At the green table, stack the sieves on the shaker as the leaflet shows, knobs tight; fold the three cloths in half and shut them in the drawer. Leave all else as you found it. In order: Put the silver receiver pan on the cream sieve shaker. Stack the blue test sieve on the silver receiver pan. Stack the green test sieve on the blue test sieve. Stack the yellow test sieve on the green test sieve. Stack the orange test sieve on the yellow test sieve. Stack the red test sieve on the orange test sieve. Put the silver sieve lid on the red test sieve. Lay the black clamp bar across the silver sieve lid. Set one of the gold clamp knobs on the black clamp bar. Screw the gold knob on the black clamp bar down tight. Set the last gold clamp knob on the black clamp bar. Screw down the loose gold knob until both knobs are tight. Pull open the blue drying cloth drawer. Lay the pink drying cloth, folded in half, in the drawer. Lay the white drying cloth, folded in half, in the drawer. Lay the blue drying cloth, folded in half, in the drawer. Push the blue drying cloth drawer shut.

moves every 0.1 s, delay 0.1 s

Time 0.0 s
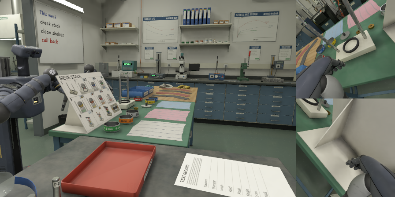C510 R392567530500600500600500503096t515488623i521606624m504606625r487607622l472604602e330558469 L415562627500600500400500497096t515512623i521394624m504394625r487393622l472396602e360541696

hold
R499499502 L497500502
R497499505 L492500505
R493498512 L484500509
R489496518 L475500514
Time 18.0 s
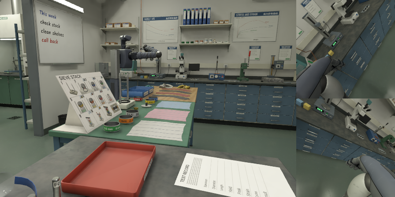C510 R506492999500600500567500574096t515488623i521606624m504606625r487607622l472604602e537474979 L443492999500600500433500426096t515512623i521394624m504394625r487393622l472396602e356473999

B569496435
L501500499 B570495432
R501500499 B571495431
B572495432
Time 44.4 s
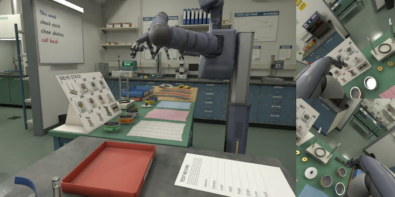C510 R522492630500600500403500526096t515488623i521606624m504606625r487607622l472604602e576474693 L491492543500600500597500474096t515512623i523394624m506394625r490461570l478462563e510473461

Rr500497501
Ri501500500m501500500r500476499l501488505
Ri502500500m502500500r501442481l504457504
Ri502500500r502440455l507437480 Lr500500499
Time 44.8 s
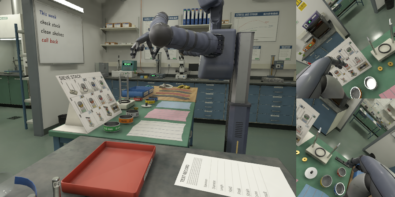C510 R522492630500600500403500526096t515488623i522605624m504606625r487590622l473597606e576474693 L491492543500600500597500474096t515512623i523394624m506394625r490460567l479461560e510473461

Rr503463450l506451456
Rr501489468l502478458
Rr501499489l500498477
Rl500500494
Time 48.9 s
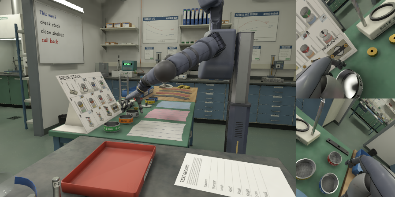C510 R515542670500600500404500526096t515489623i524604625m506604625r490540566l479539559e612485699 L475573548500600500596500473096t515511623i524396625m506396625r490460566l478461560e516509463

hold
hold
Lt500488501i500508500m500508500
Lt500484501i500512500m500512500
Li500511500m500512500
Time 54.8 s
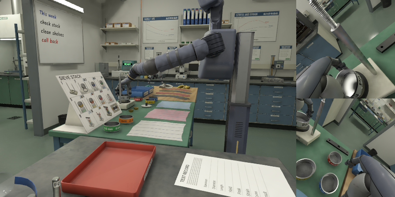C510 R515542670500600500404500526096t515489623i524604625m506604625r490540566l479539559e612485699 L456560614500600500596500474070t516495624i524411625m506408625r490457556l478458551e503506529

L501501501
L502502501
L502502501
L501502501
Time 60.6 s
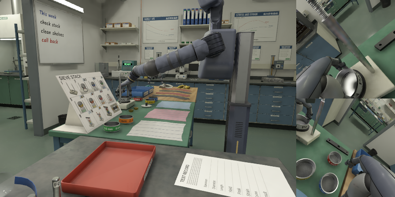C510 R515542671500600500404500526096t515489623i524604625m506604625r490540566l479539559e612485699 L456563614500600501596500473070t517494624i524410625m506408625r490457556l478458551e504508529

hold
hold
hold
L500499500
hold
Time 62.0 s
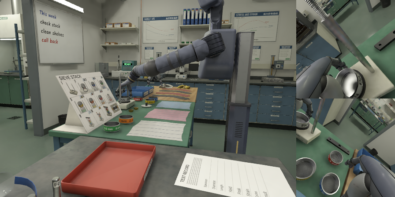C510 R514547671500600500404500526096t515489623i524604625m506604625r490540566l479539559e610487699 L456563614500600501596500473075t515497624i524408625m506406625r490457556l478458551e504508529

R494526501 Lt500512500i499490500m500490500r500501504l501503503
R494526501 Lm500494500r500503505l501502505
R495526501 Lr500501506l500501503
R497526501 Ll500500502
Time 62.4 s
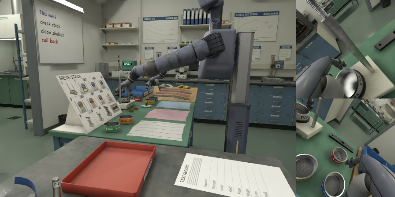C510 R511559672501600500404501526096t515489623i524604625m506604625r490540566l479539559e606492698 L456563614500600501596500473096t515508624i524397625m506396625r490459560l479461554e504508529

R499526501 Lr500499503l500500502
R500525500 Lr500500502
R500520500 Lr500500502l501500502
R500513500
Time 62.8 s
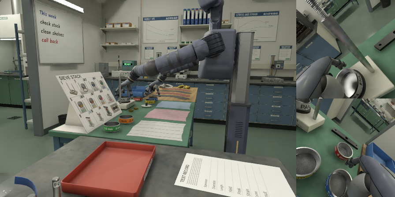C510 R510570672500600500404501526096t515489623i524604625m506604625r490540566l479539559e604496697 L456563614500600501596500473096t515510624i523397625m506396625r490459564l478461557e504508529

R500507500 Lr500500501l500500502
hold
Ll500500501
hold
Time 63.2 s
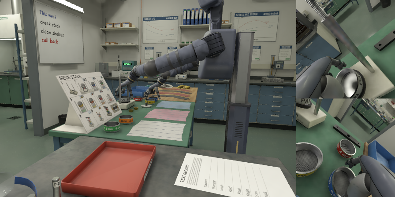C510 R510574672500600500404500526096t515489623i524604625m506604626r490540566l479539559e603498697 L456563614500600501596500473096t515509624i523397625m506396625r490460566l478461559e504508529

Rt500501500i500499500
Rt500509501i500490501m500491500 L499499499
Rt500512501i500487501m500489500 L498497497
Rt500513501i500488500m500489500 L498492497499499500500
Ri500495500 L499488498
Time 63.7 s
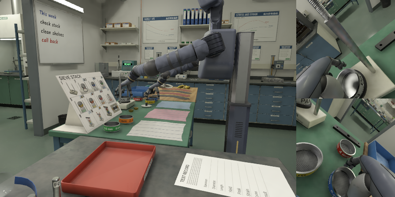C510 R510574672500600500404500526080t515499625i524592626m506595625r490540566l479539559e603498697 L456562613500600500596500474096t515509624i523397625m506396625r490460566l479461559e504508529

Rt500508501i499499500m500496500r500500499l500500499 L502484499
Rt501521500i499492501m500491499r500500497l500500498 L505482498
Rt502534497i499484500m500484498l501500497 L513483496
Rt502534496i499483500m500483498r500500497 L524489493
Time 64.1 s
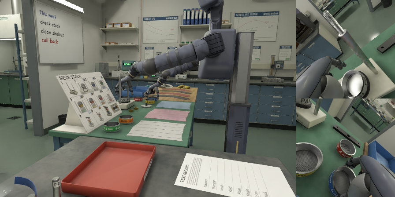C510 R510574672500600500404500526071t515505625i524591626m506592625r490540564l479539558e603498697 L457555613500600500597500474096t515509624i523397625m506396625r490460566l479461559e503505528

Rt502534495i499481499m500482497r500500497l501501497 L534494490e497502485
R500500499i498481499m500482497r500500497 L540496488e498503484
Rr500500497l500500498 L543496487e499504485
Rt501535495r500501497l500500498 L544497486
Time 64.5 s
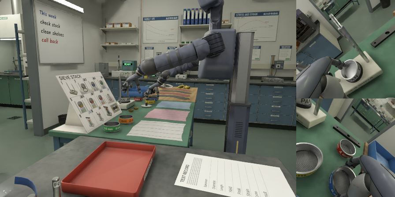C510 R510574672500600500404500526070t516505625i524590626m506591625r490540561l479540555e603498697 L473552608500600500597501474096t515509624i523397625m506396625r490460566l479461559e501506521

L538498483499500499500
L529498479
Rt502535495m500483498r500501498l500501498 L518498473
L507499466
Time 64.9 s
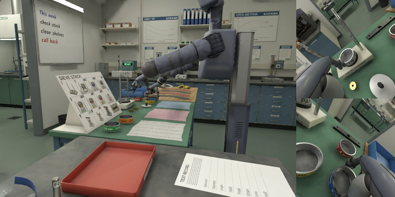C510 R510574672500600500404500526070t515505625i524589626m506591625r490541558l479540553e603498697 L488551600500600500597500474096t515509624i523397625m506396625r490460566l479461559e502509514

L497500460e500497460
Rr499501499l500501499 L490500457e502494456
L487499456e505494454
L487500455e508493453
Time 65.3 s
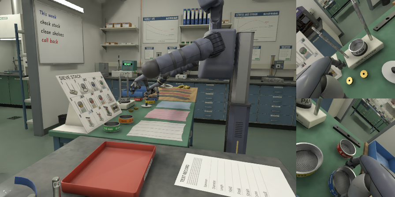C510 R510574672500600500404500526070t515505625i524590626m506591625r490542556l478541551e603498697 L486550582500600499597500474096t515509624i523397625m506396625r490460566l479461559e502508497

L487500455e511493454
L487500455e513490456
L487500455
L486499456
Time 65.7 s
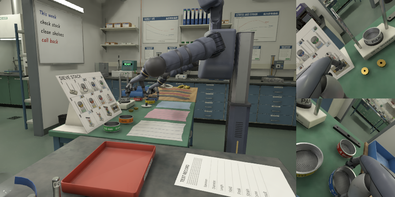C510 R510574672500600500404500526070t515505625i524590626m506591625r490542556l478542551e603498697 L480551562500600499597500474096t515509624i523397625m506396625r490460566l479461559e507505476

L486499456
L487500455
L487500455
L487500455
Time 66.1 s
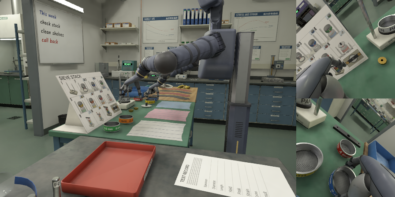C510 R510574672500600500404500526070t515505625i524590626m506591625r490542556l478542551e603498697 L474550542500600499597500474096t515509624i523397625m506396625r490460566l479461559e516500458

L487500456e524483471
L487499456
L486499455
L486500455
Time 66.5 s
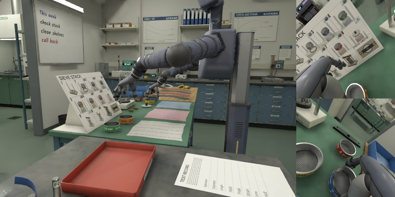C510 R510574672500600500404500526070t515505625i524590626m506591625r490542556l478542551e603498697 L468550522500600499597500474096t515509624i523397625m506396625r490460566l479461559e527493445

L487500456
L487499456
L487499455
L487500456
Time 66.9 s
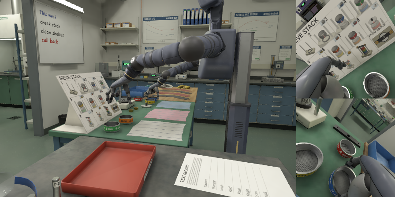C510 R510574672500600500404500526070t515505625i524590626m506591625r490542556l478542551e603498697 L461550502500600499597500474096t515509624i523397625m506396625r490460566l479461559e537488437

L488501460
L489503465
L492508474
L496514485
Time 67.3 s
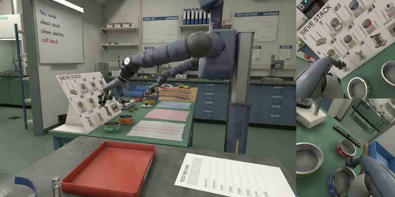C510 R510574672500600500404500526070t515505625i524590626m506591625r490542556l478542551e603498697 L456551485500600499597500474096t515509624i523397625m506396625r490460566l479461559e543485433

L499517494
L500517499
L500513500
L500509500
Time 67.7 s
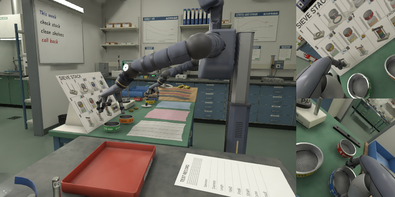C510 R510574672500600500404500526070t515505625i524590626m506591625r490542556l478542551e603498697 L455558482500600499597499474096t515509624i523397625m506396625r490460566l479461559e543486434

L500504500
Rt503535495r500501499
hold
hold
R500498500 L500500500
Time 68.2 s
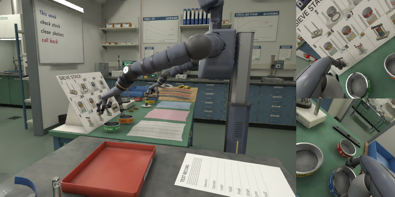C510 R510574672500600500404500526070t515505625i524590626m506591625r490543556l478542551e603498697 L455560482500600499597500474096t515509624i523397625m506396625r490460566l479461559e543487434

R500495500
R500490500 L500501500
R500486500 L500502500
R500481500 L500502500
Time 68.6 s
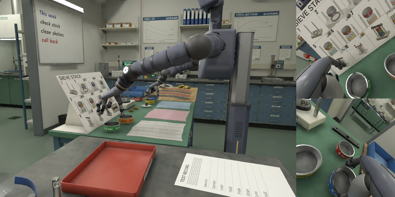C510 R510571672500600500404500526070t515505625i524590626m506591625r490543556l478542551e603497697 L455560482500600499597500474096t515509624i523397625m506396625r490460566l479461559e543487434

R500477499 L500503500
R499475496 L501503500
R498476492 L501503500
R496480485 L500504500
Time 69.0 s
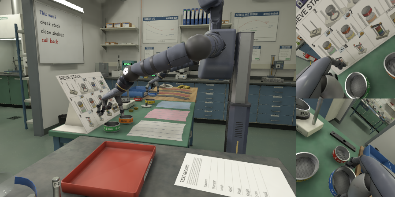C510 R510561671500600500404500526070t515505625i524590626m506591625r490543556l478542551e605494698 L456561482500600499597500474096t515509624i523397625m506396625r490460566l479461559e542487434

R493485477 L500505500
R491491471 L500504500
R490495467e476509496 L500504500
R489496465 L500504500
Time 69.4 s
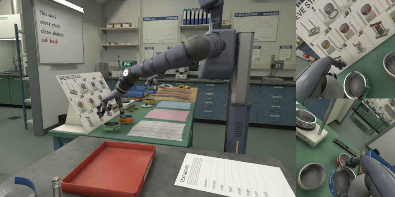C510 R507556660500600500404500526070t515505625i524590626m506591625r490543556l478542551e599496697 L455563482500600499597500474096t515509624i523397625m506396625r490460566l479461559e542488434

R489496466 L500504500
R490497466 L500504500
R490497465500500501500 L501504500
R490497465 L501504501
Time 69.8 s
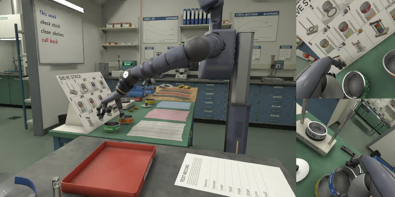C510 R502554645500600500404500527070t515505625i524590626m506591625r490543556l478542551e587501694 L455565482500600499597500474096t515509624i523397625m506396625r490460566l479461559e541488435

R490497466 L500504501
R489497466 L500504500
R489497465 L500504500e497496501
R490497465 L500504500e498498501
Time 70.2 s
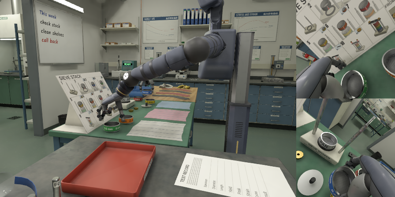C510 R497553629500600500404500527070t515505625i524590626m506591625r490543556l478542551e574506687 L456567483500600499597499474096t515509624i523397625m506396625r490460566l479461559e541489435

R490497466 L500503500501500501500
R489496467 L501505500
R488496468 L500504500
R486498473 L500504500
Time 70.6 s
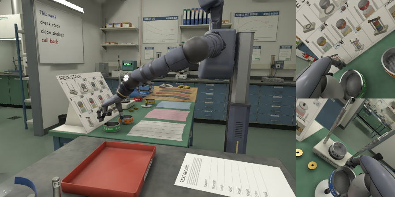C510 R492552614500600500404500527070t515505625i524590626m506591625r490543556l478542551e561509678 L455569483500600500597500474096t515509624i523397625m506396625r490460566l479461559e541489435

R482498479 L500504500
R477498488 L500503501
R473499496 L501503501
R470500503 L501504500
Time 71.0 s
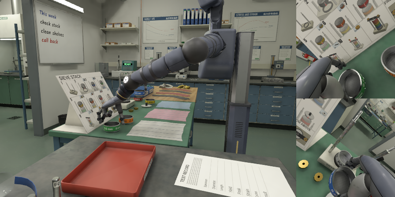C510 R483551606500600500404500527070t515505625i524590626m506591625r490543556l478542551e551510669 L455571483500600500597500474096t515509624i523397625m506396625r490460566l479461559e540489436

R467500507 L500504500
R467501508 L500504500
R469502508 L500504500
R472502507 L500503500
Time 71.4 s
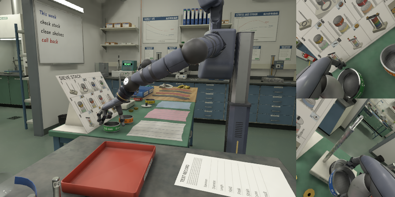C510 R468552609500600500404500526070t515505625i524590626m506591625r490543556l478542551e546508664 L456573483500600500597500474096t515509624i523397625m506396625r490460566l479461559e540490436

R477503507e493500491 L501503501
R482503505e495502492 L501502501
R486503504 L500501500
R491501503 L500500500
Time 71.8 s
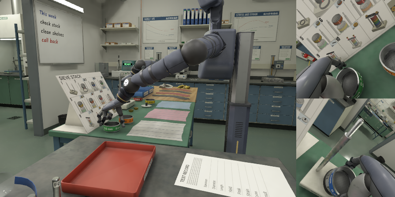C510 R458553612500600500404500526070t515505625i524590626m506591625r490543556l478542551e543507660 L456574483500600500597500474096t515509624i523397625m506396625r490460566l479461559e540491436

R495501502
hold
L500500500
hold
Rt501534495
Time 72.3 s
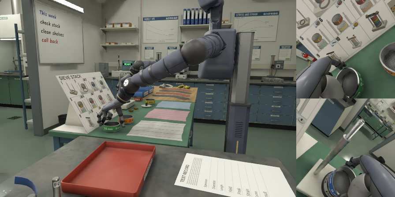C510 R456554612500600500404500526070t515505625i524590626m506591625r490543556l478542551e542507659 L455574483500600500597500474096t515509624i523397625m506396625r490460566l479461559e539491436

hold
hold
R499500501
R499501501t502533496i499483500m500483499
R499502501
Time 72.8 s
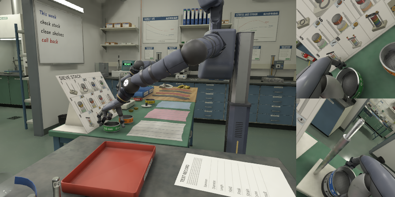C510 R456554613500600500404500527070t515505625i524589626m506591625r490543556l478542551e542507659 L456574483500600500597500474096t515509624i523397625m506396625r490460566l479461559e539491436

R500503501t502532496i499484500m500484499
R500503500
R500503500t502533495i498483499m500483497
R500503500
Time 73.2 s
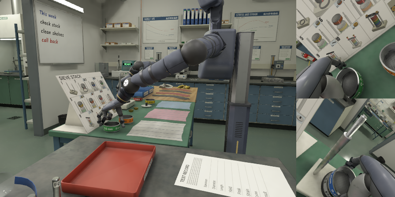C510 R456555613500600500404500527070t515505625i524590626m506591626r490543556l478542551e542508659 L455574483500600500597500474096t515509624i523397625m506396625r490460566l479461559e539491436

R500503500
R500503500
R500503500t502531497i499485500m500486499
R501502500t502528498i499487500m500487499
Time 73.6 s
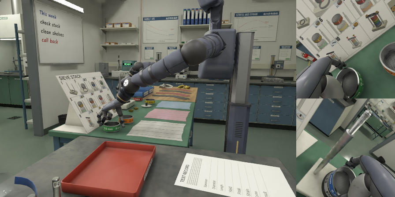C510 R456557613500600500404500527070t515504625i524589626m506590625r490543556l478542551e542508659 L455574483500600500597500474096t515509624i523397625m506396625r490460566l479461559e539491436

R501501500t502526498i499488500m500488499
R500502500t502524498i499488500m500488499
Rt502526498
Ri499487500
hold
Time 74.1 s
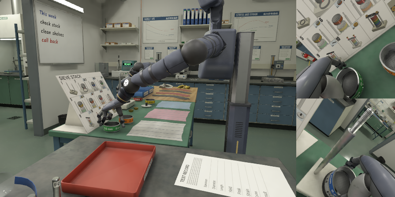C510 R456557613499600500404499527070t515504624i524589626m506590626r490543556l478542551e542508659 L456574483500600500597500474096t515509624i523397625m506396625r490460566l479461559e539491436

hold
R500500500
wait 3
Rt501523499i499489500m500489499 Lt500496501i500502500m500502500
Rt500509500i499496500m500496500 Lt500487501i500510500m500511500
Rt500499500i500501500m500501500 Lt500486501i500511500m500512500
Rt500498500i500502500m500502500 Lt500489500i501511500m500512500
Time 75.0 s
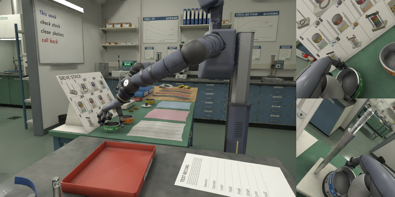C510 R456557613499600500404499527072t515503624i524590626m506591626r490543556l478542551e542508658 L456574483500600500597500474083t515501625i523404626m506403625r490460566l479461559e539491436

Rt500498500i500503500m500503500 Lt500499500i500501500m500502500
Rt500497500i500504500m500504500 Lt500488501i500506501m500506500r500500498l500500499
Rt500490500i500510500m500510500r500499504l500499503 Lt501472499i499512501m500512499r500500497l501500497
Rt500490499i500507500 Lt502464496i499517500m500517498
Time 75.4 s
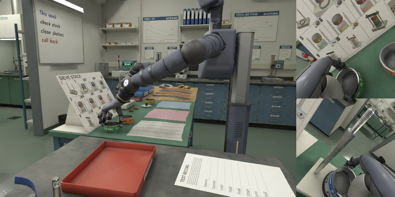C510 R456557613500600500404500527080t515500624i524594626m506595626r490543556l478542551e542508658 L455574483500600500597500474072t515496625i524409626m506408625r490460565l478461559e539491436

Rt500493499i500506499r500498507l501498506 Li499517500r500500497l501499497
Rm501502500l501499503 Lt502466494i499518499m500518497r500500497
Rr500500504 Ll500500498
Rr500500502l500500502 Lt502466495r500500497l500500498
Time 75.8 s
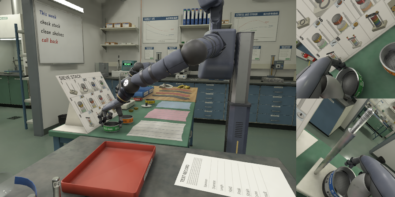C510 R456557613500600500404500527096t515491624i524602625m506603626r490541563l479540556e542508658 L455574483500600500597500474070t515494625i524410626m506409625r490460561l479460555e539491436

Rr500500502 Lm500517498l500500498
Lt502469496i498515500m500515498r500499497l500499498
Rr500500502l500500502 Lt501471497i498514500m500514499l500499498
Lt501472497
Rl501500501 Lt501473498i499513500m500513499r499499499l500499499
Ll500499499
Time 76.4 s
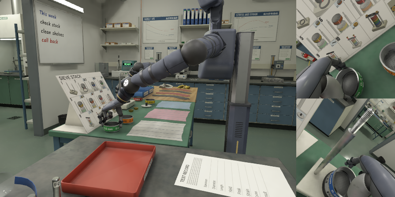C510 R456557613500600500404500527096t515491624i524603625m507603626r490541566l479540559e542508658 L455574483500600500597500474070t515495625i524410626m506409625r490458557l478459552e539491436

Lr500499499
Lt502470497i499514500m500514498r500499499
R500498501 Lt502468496i499515500m500515498
R501496501 Lt502467496i499516500
R501490500
R501483500
